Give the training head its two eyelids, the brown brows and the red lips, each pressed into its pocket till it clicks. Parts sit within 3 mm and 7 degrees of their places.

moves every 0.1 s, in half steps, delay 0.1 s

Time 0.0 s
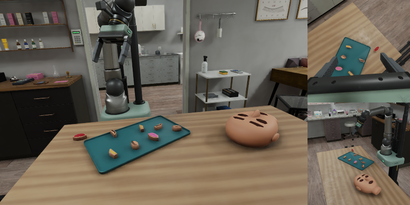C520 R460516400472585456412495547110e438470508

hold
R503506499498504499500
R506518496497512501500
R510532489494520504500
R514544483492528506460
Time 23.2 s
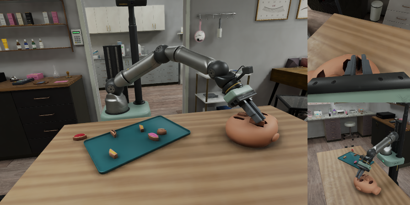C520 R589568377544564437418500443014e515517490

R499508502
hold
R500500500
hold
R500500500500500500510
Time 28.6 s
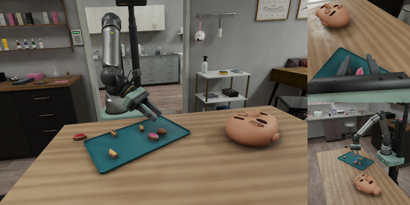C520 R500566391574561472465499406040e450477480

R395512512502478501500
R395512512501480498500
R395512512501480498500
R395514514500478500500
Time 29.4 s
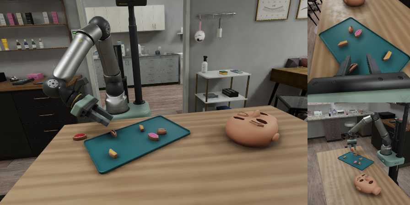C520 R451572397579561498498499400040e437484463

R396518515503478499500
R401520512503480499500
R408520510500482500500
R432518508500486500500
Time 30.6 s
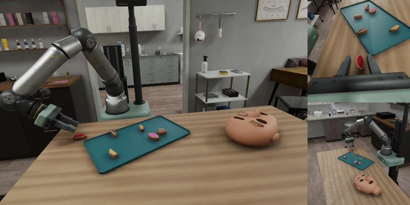C520 R420579401578560516520500402034e424496449

R501538498
R500532500
R500520500e504512487
R500510500
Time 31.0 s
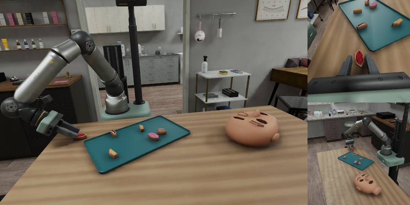C520 R420586401578560516520500402034e423498446

R502504501
hold
hold
R500500500500500500466
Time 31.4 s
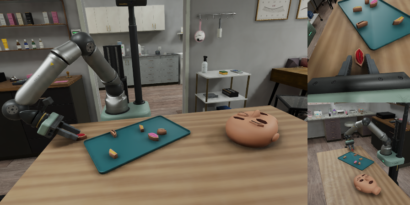C520 R420587401578560516520500402034e424499445

hold
hold
hold
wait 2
R504490499
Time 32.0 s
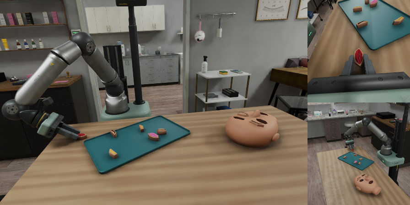C520 R420587401578560516520500402024e424499445

R510478501500502500500
R528468503500506500500
R551462504500510500500
R576460506500512500500
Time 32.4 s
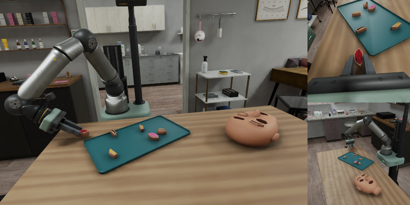C520 R427581402579560513516500401024e428493451

R592462507500516500500
R603466508500520500500
R604472509500520500500
R604476509500520500500
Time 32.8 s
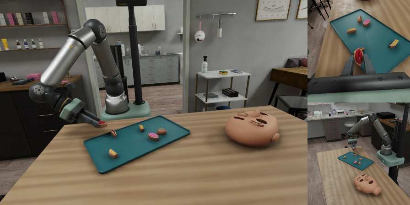C520 R446574403580560503504500400024e434485461

R607478507500520500500
R606480509500520500500
R606482509500520500500
R604482509500520500500
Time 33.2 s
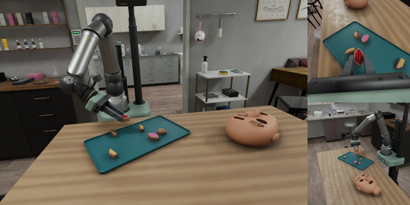C520 R469570405579560491489500401024e440478476

R607484507498520499500
R607486507498522499500
R604486509501522498500
R604486509500520500500
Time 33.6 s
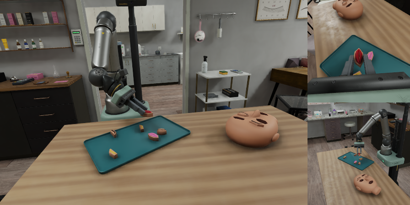C520 R493566407577560478473500404024e443474488

R605488507500520500500
R607488507500520500500
R607490507498520499500
R607490507498520499500
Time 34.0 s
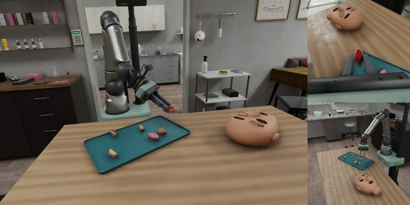C520 R517564408573560467458500409024e446473493

R606490509500520500500
R607490507500520500500e542508499
R607490507498520499500
R607492507498520499500
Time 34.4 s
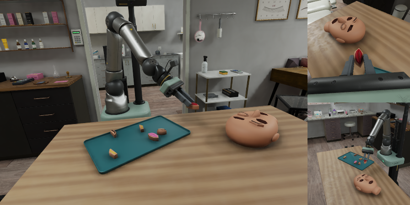C520 R541562410567560456445500417024e453474494

R605492507500520500500
R605494507500520500500
R605492507498520499500
R608492510498520499500
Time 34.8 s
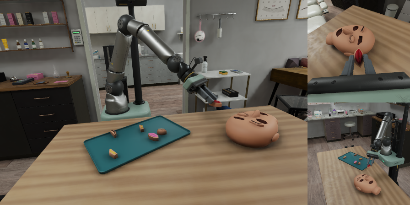C520 R567561412558560445431500427024e473480495

R605494507500520500500
R602496503500520500500e580544507
R593498505498518499500e577548508
R573502507498512499500e559540505
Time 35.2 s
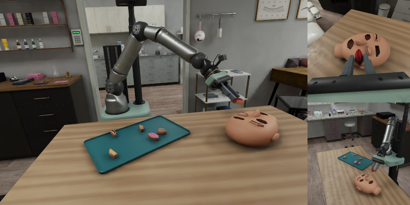C520 R587560414550561438422500437024e486487496

R546504502499508497500e538530500
R523502501e519516500
hold
R500500500500500500500
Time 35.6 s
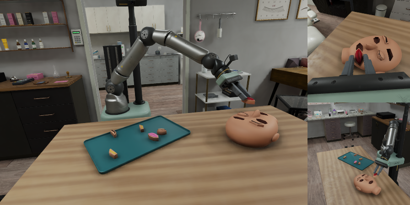C520 R596560414547560435419500441024e496493496

R498500499
R501500496
R511502480500502500500
R522504463
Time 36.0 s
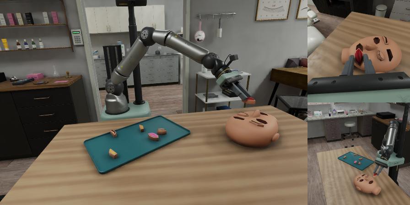C520 R596560414547560435419500442024e496493496

R533506450500502500500
R533510450500502500500
R523522468
R508530488
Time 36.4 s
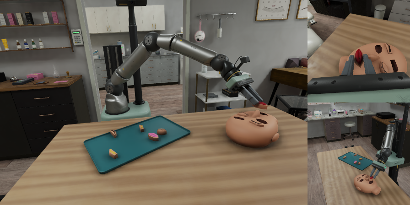C520 R603563404545560434418500443024e501501487

R501526496
R500518500
R500514500
R500514500
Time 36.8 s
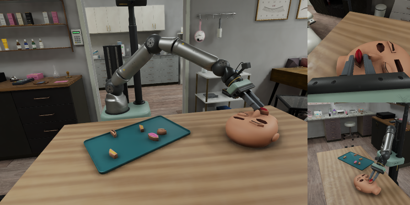C520 R603568403546560434418500443024e504504487

R500510500
hold
hold
R502500501500500500510
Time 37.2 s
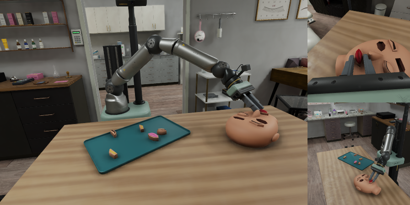C520 R603570403545560434418500443024e504504487

R502498501500500500505
R499500497
R500498500
R500488500
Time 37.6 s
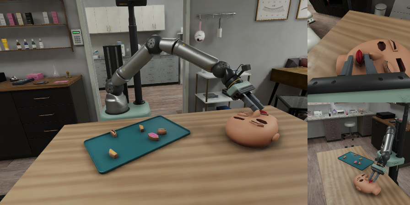C520 R603569403545560434418500443029e504505487

R501476498
R507480492
R511492487
R510500489
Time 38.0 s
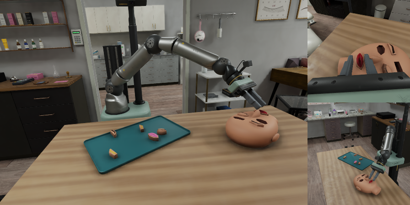C520 R605566401545560434418500443029e504505485

hold
hold
R499500502500500500472
hold
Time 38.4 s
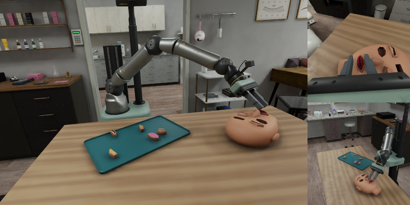C520 R605566401545560434418500443029e504505484

hold
hold
hold
R500508500
R500516500
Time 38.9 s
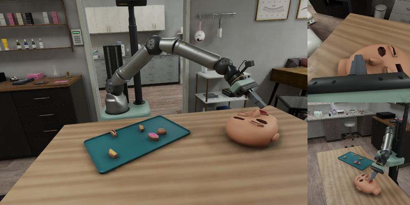C520 R605566401545560434418500443000e504506484

R500520500
R500522500
R500532500
R500544500
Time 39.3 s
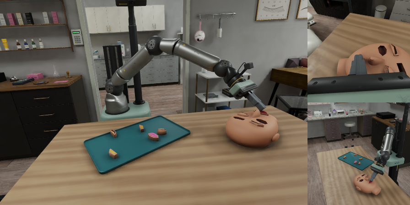C520 R605568401546558433418501443000e505506485

R498554499
R498562499
R500564500
hold
